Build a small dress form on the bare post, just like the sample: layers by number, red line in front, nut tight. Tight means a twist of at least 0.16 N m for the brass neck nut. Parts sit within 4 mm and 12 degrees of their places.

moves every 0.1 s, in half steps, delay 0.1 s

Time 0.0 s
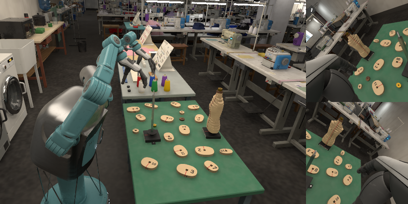C528 R480611509500600500598500481096t515488623i521606624m504606625e447597449 L491622595500600500402500520096t515512623i521394624m504394625e419620626

hold
R500496500 L498496500
R498488500e496490501 L498488500e501494504
R496476501e492478501 L496476501e503484506
R494466501500500498500e488466502 L496466501500500498500e499470508
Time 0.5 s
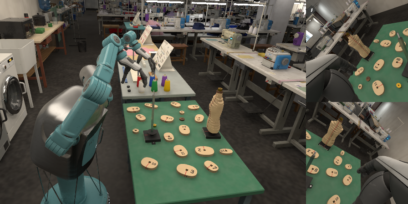C528 R479609509500600500598500480096t515488623i521606624m504606625e446595450 L490619595500600500402500520096t515512623i521394624m504394625e420619626

R496458501e485462504 L496458499e495458505
R498450500e483458506 L498450500e496450501
R498448500e483456508 L500448502e496446499
R498450500e483456506 L500450502e494448499
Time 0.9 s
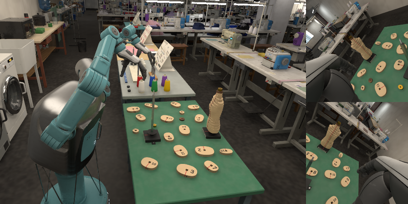C528 R478599509501600500598499480096t515488623i521606624m504606625e442586451 L490609595501600500402501520096t515512623i521394624m504394625e419608627

R500454500e485458506 L500454500e494450501
R500456500e485460504 L500456500e494452501
R500460500e488460502 L500460500e494454503
R500458500e487458504 L500460500e492452501
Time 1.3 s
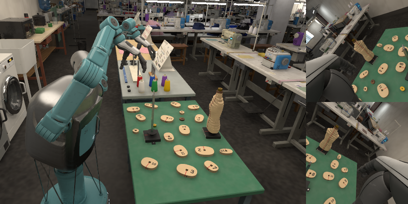C528 R478589509501600500598499480096t515488623i521606624m504606625e439577452 L490600595501600500402501520096t515512623i521394624m504394625e417598627

R500456500e485458504 L500456500e492450501
R500458500e487458504 L500458498e494452501
R502458500e487460504 L500458498e494452501
R502460500e487460504 L500460500e494454501
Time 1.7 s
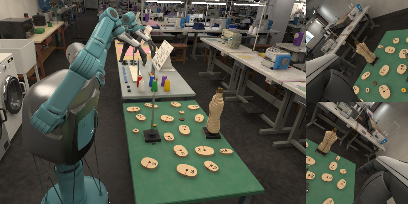C528 R478580509500600500598499481096t515488623i521606624m504606625e436569453 L490591595501600500402501520096t515512623i521394624m504394625e416588627

R502458500e487460504 L502458500e494452499
R500458500e487460504 L502458500e494452499
R500460500e490460503 L502460500e494454501
R502460500e490460503 L500458500e494452501
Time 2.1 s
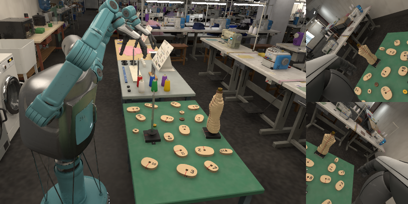C528 R478572509501600500598499480096t515488623i521606624m504606625e434560454 L490582595501600500402501520096t515512623i521394624m504394625e415577627

R502458500e489458505 L502456500e496450499
R502456498e489458507 L502456500e496450498
R502458498e489460507 L502460498e498452500
R502460498e491462505 L502460498e498454500
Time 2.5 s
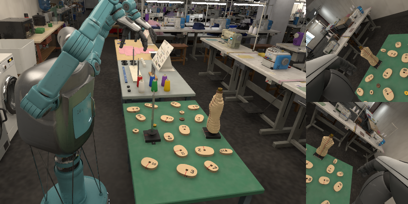C528 R479563509500600500598500480096t515488623i521606624m504606625e432552455 L490573595501600500402501520096t515512623i521394624m504394625e414567626

R502464500e494462503 L502464500e498458502
R504470501500500500500e496464499 L502472500500500502500e499462504
R504482501e498472498 L502482498e501474506
R504494499 L504492499
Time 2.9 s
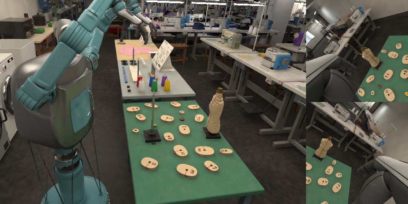C528 R479556509500600500598500480096t515488623i521606624m504606625e431545455 L490567595500600500402500520096t515512623i521394624m504394625e414559627

hold
hold
hold
hold
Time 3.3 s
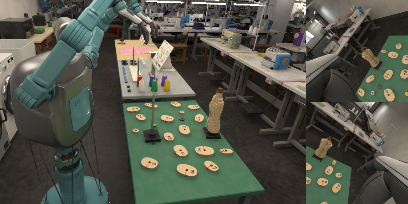C528 R480557509500600500598500480096t515488623i521606624m504606625e431545455 L491567595500600500402500520096t515512623i521394624m504394625e414559627

hold
B500500502
B502499507
B505498515
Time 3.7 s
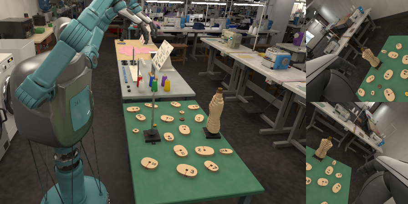C528 R480557510500600500598500481096t515488623i521606624m504606625e431545455 L490567596500600500402500519096t515512623i521394624m504394625e414559627

B508497524
B511497533
B513496540
B515495548
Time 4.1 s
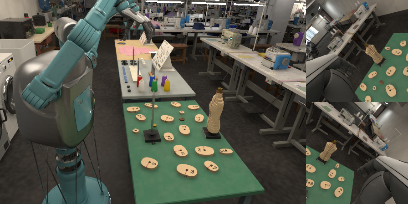C528 R484557517500600500600500491096t515488623i521606624m504606625e440544458 L486567604500600500400500510096t515512623i521394624m504394625e406559628

B517494555
L500500500 B519494561
B521493566
B523493571
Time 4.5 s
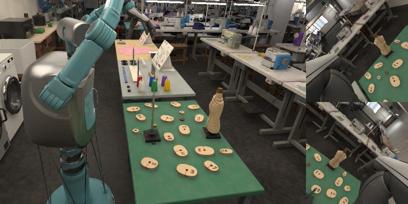C528 R488556532500600500600500509096t515488623i521606624m504606625e456544467 L475567618500600500400500492096t515512623i521394624m504394625e392559627

B524493575
B525493578
B526492580
B526492581
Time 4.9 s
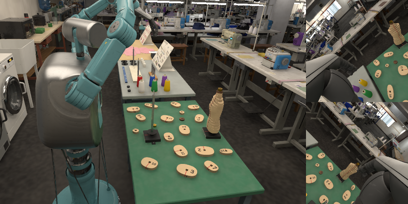C528 R490556553500600500595500532096t515488623i521606624m504606625e474544482 L457567633500600500405500469096t515512623i521394624m504394625e375559623

B526492582
B526493581
B526493580
B525493577
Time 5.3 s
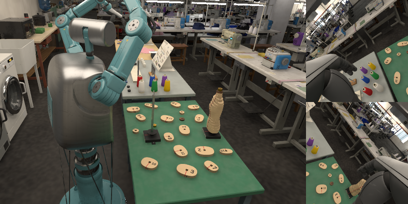C528 R487556574500600500584500554096t515488623i521606624m504606625e489544501 L435567644500600500416500446096t515512623i521394624m504394625e358559614

B523493574
B522493570
B521493565
B519494559
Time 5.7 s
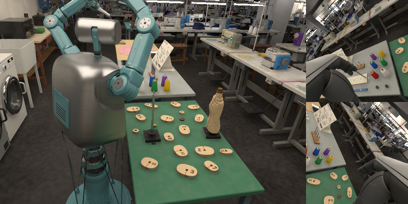C528 R480556591500600500571500571096t515488623i521606624m504606625e498544521 L414567649500600500429500429096t515512623i521394624m504394625e345559602

B516495552
B514495545
B512496538
B510497530
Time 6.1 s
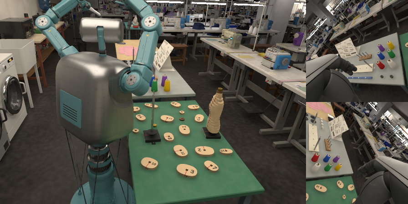C528 R473556602500600500560500580096t515488623i521606624m504606625e501544535 L400567649500600500440500420096t515512623i521394624m504394625e338559594

B507497522
B504498513
hold
hold
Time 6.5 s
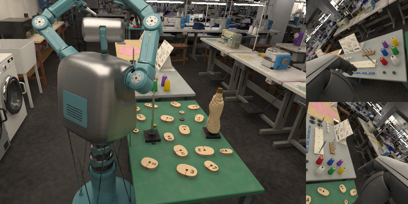C528 R471556605500600500556500583096t515488623i521606624m504606625e502544539 L396567649500600500444500417096t515512623i521394624m504394625e337559591

hold
hold
L509518493t500497501i500503501m500503500
L520540488498500498500t500496501i500505501m500505500
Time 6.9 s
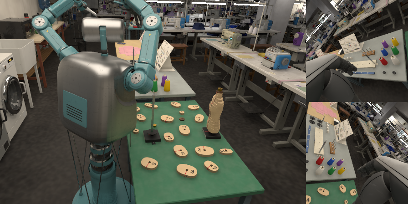C528 R471556605500600500556500583096t515488623i521606624m504606625e502544539 L397568649500600500443500418096t515512623i521395624m504394625e336560591

L530560486t500496501m500505500
L536572488498498498500t500495501i500504501m500502500
L543582495498498498500t500499500i500501500m500501500
L542590505497500496500i500499500m500501500
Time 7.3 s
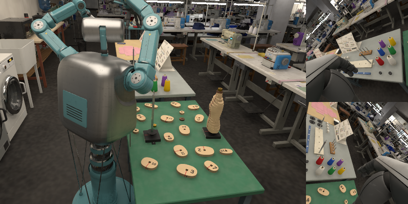C528 R471556605500600500556500583096t515488623i521606624m504606625e502544539 L404582646502600499444500417091t515506625i521400626m504399625e334566593

L533598512497500496500i500499500
L522602515
L512602514499498496500
L507598511
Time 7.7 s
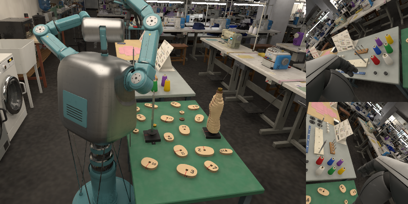C528 R471556605500600500556500583096t515488623i521606624m504606625e502544539 L410603649504600497445500417092t515507624i521399626m504399625e331576599

L503588506499500496500
L501576504498500498500e490568515
L502560502498500498500
L500544500
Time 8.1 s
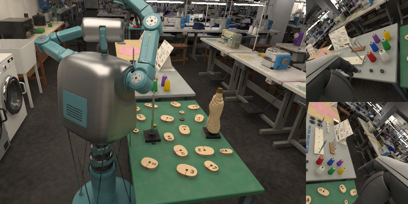C528 R471556605500600500556500583096t515488623i521606624m504606625e502544539 L410620650507600496445500417092t515507624i521399626m504399625e329589602

L498524500
hold
L500502500
hold
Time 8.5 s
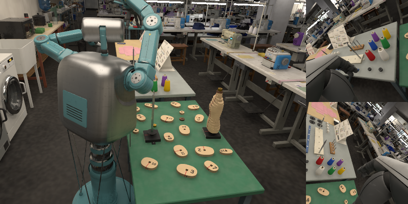C528 R471556605500600500556500583096t515488623i521606624m504606625e502544539 L410623650507600496445500417092t515507624i521399626m504399625e328588601

L500500500
B500500498
B500500491
B500500482
B500500472
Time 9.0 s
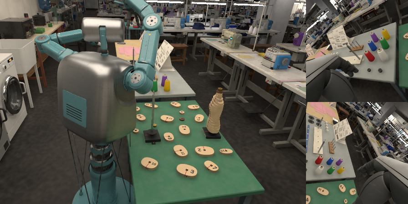C528 R473556604500600500559500581096t515488623i521606624m504606625e502544537 L414623651507600496443500418092t515507624i521399626m504399625e331588603

B500500462
B500500454
B500500446
B500500440
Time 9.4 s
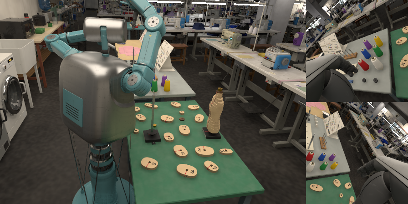C528 R486556597500600500569500572096t515488623i521606624m504606625e505544527 L433623651506600495432500427092t515507624i521399626m504399625e344589616

B500500433
B500500428
B500500424
B500500422
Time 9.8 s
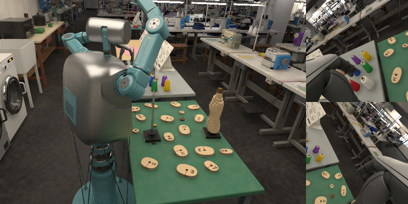C528 R503556583500600500583500556096t515488623i521606624m504606625e507544511 L463623648504600494418500443092t515507624i521399626m504399625e369589632

B500500420
B500500420
B500500420
B500500422
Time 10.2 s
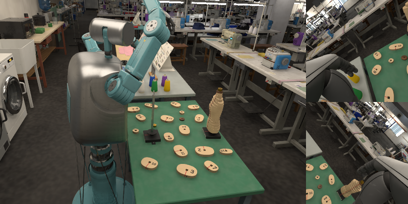C528 R518556564500600500594500534096t515488623i521606624m504606625e505544492 L495623636503600493407500464092t515507624i521399626m504399625e400589643

B500500426
B500500430
B500500435
B500500441
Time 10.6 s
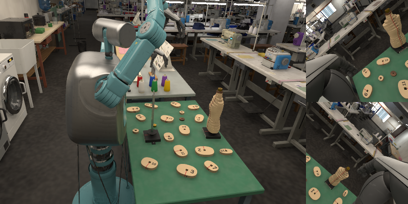C528 R527556543500600500599500513096t515488623i521606624m504606625e499544477 L520623619501600492401500485092t515507624i521399626m504399625e429589647

B500500449
B500500457
B500500466
B500500475
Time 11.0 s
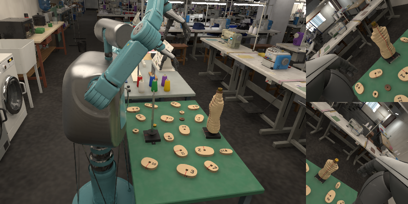C528 R531556530500600500600500500096t515488623i521606624m504606625e493544468 L534623606500600492400500499092t515507624i521399626m504399625e447589646

B500500484
hold
hold
hold
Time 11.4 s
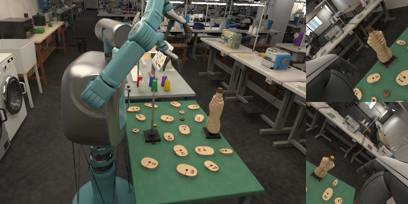C528 R531556527500600500600500497096t515488623i521606624m504606625e492544466 L537623603500600492400500502092t515507624i521399626m504399625e451588645

L507520493498500500500 B500500499
L514542484
L522564472496498501500
L528576467494498501500
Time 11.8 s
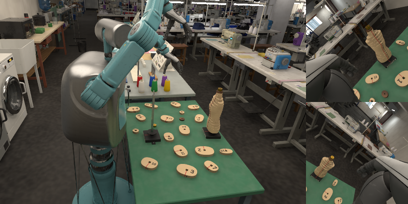C528 R531556527500600500600500497096t515488623i521606624m504606625e492544466 L539630599500600491400500501092t515507624i521399626m504399625e455594646

L533586462492498499500
L536590458492498499500
L538590454492498499500
L540590453492498499500
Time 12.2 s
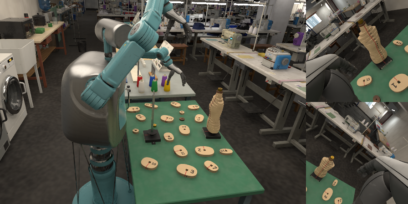C528 R531556527500600500600499497096t515488623i521606624m504606625e492544466 L546649591500599484400500500092t515507624i521399626m504399625e466615643

L538590452492500499500
L537590450492500499500
L537590450494498499500
L536592452494498499500
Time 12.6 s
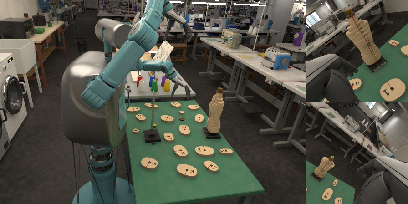C528 R531556527501600500600499497096t515488623i521606624m504606625e492544466 L554667580500598479400500499092t515507624i521399626m504399625e474633636

L534592454492498499500
L530594455492498499500e515556458
L525596459492498499500
L523594463492498499500
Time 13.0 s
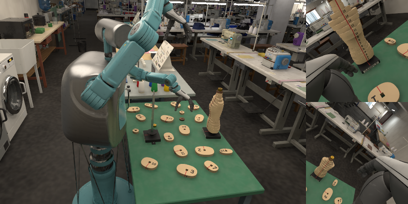C528 R531556527500600500600500497096t515488623i521606624m504606625e492544466 L561687570500596473400499498092t515507624i521399626m504399625e477645626

L518586472494498499500
L512576483496498498500
L507562493496498498500
L502548496
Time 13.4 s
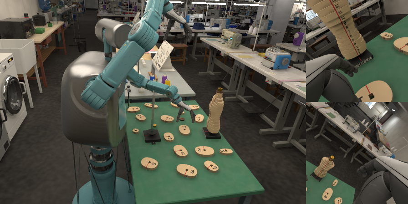C528 R531556527500600500600500497096t515488623i521606624m504606625e492544466 L564703566501595470400500497092t515507624i521399626m504399625e477653619

L500528498498500500500
hold
hold
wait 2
L500520502500502500500
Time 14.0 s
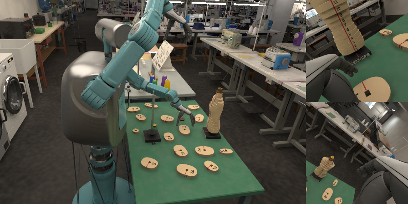C528 R531556527500600500600500497096t515488623i521606624m504606625e492544466 L564706565501595469400500497092t515507624i521399626m504399625e477654618

L498538502
L498544500500502500500
L500536500t500496500i500502500m500503500
L500528500t500494500i500504500m500505500
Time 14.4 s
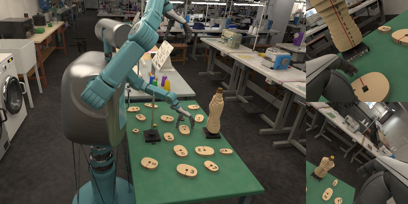C528 R531556527500600500600500497096t515488623i521606624m504606625e492544466 L564713566500595469400500498092t515507624i521399626m504399625e477656616

L498520500m500505500
Li500503499
L496512499t500497501i500500499
Lt500489501i500505501m499506501
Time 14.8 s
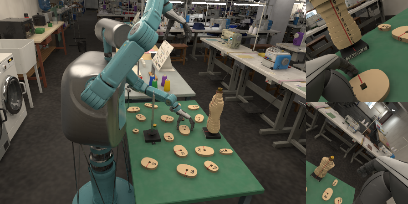C528 R531556527501600500600499497096t515488623i521606624m504606625e492544466 L564715566502595469400502498082t515501624i521404625m505403624e476657615

Lt500476500i500513502m499510501
Lt501466497i499521501m500514500
Lt501471496i499519500m500515500
Lt503472495i499523499m500515500
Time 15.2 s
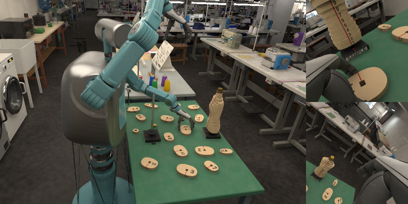C528 R531556527500600500600500497096t515488623i521606624m504606625e492544466 L565716565503595469400502498067t515489625i521408626m505407624e476657615

Lt503472495i499524499
hold
Lt503471495
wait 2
L494488499
L494464499499502506500
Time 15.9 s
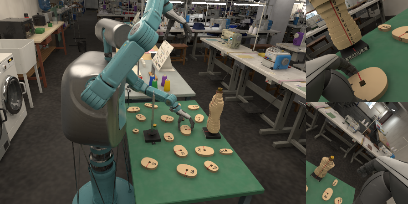C528 R531556527500600500600500497096t515488623i521606624m504606625e492544466 L564715565502595469400502499066t515490625i521409626m505408625e476657616

L500444500500514502500
L500438498500528502500
L502440496500536500500
L503442494500538500500
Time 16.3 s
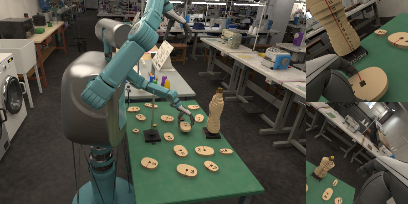C528 R531556527500600500600500497096t515488623i521606624m504606625e492544466 L564705565497595470401500512066t516491625i521409626m504410625e480650621

L501442490500540502500
L502444486498540502500
L502446484498540500500
L500446482500538500500
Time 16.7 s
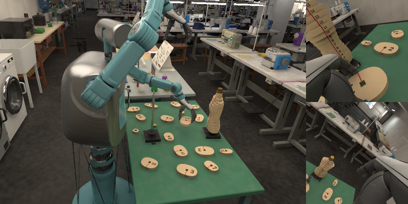C528 R531556527500600500600500497096t515488623i521606624m504606625e492544466 L564693563488595471408500539066t516491625i521409626m504410625e486644623

L499446478500538500500
L499448476500540502500t501469495m500511499
L497450473500540502500
L498450471500540500500
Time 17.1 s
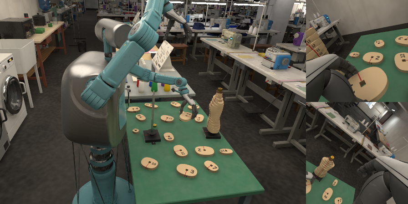C528 R531556527500600500600500497096t515488623i521606624m504606625e492544466 L563682559480595476423500563066t516491625i521409626m504410625e493640620

L496452469500538500500
L496454465500538500500
L496456465500540502500
L495456463500540502500
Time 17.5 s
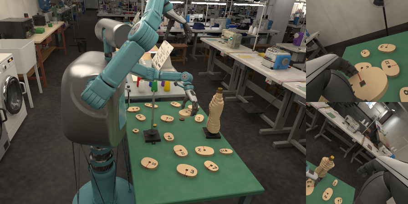C528 R531556527500600500600500497096t515488623i521606624m504606625e492544466 L562672552475595483443500582066t516491625i521409626m504410625e501637614

L491458461500538500500
L489460460500538500500
L487460460500540500500
L487462458500540500500e538472458
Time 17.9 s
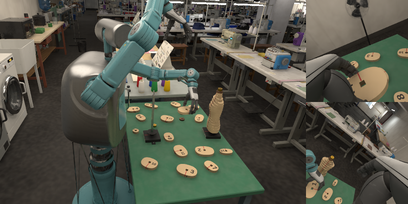C528 R531556527500600500600500497096t515488623i521606624m504606625e492544466 L560664544471595491469500595066t516491625i521409626m504410625e510633605

L483464458500538500500
L481466457500538500500
L479468459500538502500
L477468459500540502500
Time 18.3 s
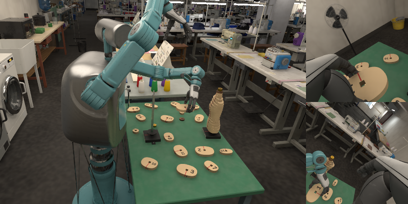C528 R531556527500600500600500497096t515488623i521606624m504606625e492544466 L556656536469595499497500600066t516491625i521409626m504410625e516628596

L473470460500540500500
L469470460500538500500
L464472463500538500500
L460474469500538500500t500469495i500522499e514478470
